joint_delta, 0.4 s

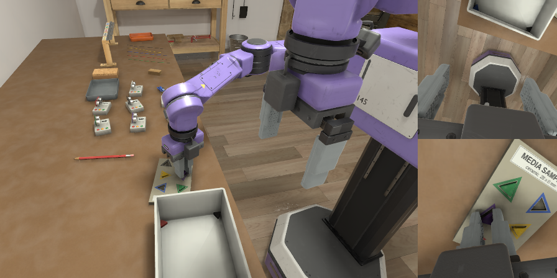R joints 88 13 90 52 52 108 75, 643 -105 35, 2 -4 -100, 94 34 1, 15. L joints 147 11 32 67 9 -107 57, 563 168 299, 0 0 -100, 0 -100 0, 94. Torso joints 649. Camera 763 374 520, -29 -74 -61, -94 35 2

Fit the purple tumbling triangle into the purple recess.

R493499500499498492505495 L500500500501500500500500
